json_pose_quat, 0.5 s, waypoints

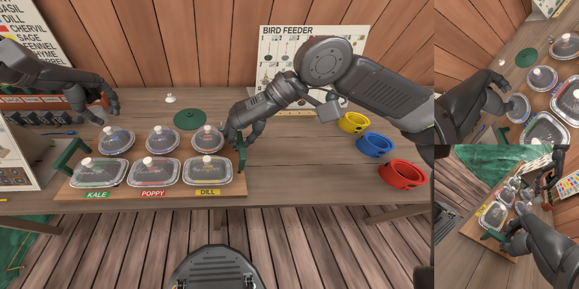R 415 -80 103, 1 0 -100, 1 100 0, 10, tips 16 35 125, 23 60 126, 7 60 126, -10 43 56, -22 41 51. L 471 258 161, 0 0 -100, -94 35 0, 26, tips 15 -27 124, 23 -67 126, 7 -68 125, -10 -40 66, -22 -39 59. Base. Camera 175 -3 395, 63 -4 -77, -4 -100 1
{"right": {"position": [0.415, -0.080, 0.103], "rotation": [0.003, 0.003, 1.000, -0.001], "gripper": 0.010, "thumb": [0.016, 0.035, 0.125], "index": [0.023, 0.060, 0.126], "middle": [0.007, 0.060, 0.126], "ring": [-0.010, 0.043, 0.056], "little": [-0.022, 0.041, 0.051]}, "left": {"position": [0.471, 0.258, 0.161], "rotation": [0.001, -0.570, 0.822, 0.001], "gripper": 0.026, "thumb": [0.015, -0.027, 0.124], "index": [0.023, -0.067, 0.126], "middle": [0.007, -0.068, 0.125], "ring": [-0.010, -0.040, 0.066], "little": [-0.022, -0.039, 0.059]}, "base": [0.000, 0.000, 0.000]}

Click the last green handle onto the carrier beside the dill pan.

{"right": {"position": [0.414, -0.080, 0.068], "rotation": [0.008, -0.002, 1.000, 0.003], "gripper": 0.000, "thumb": [0.019, 0.063, 0.113], "index": [0.021, 0.046, 0.120], "middle": [0.005, 0.045, 0.119], "ring": [-0.011, 0.044, 0.055], "little": [-0.021, 0.041, 0.052]}, "left": {"position": [0.470, 0.257, 0.161], "thumb": [0.015, -0.026, 0.124], "little": [-0.022, -0.040, 0.059]}}
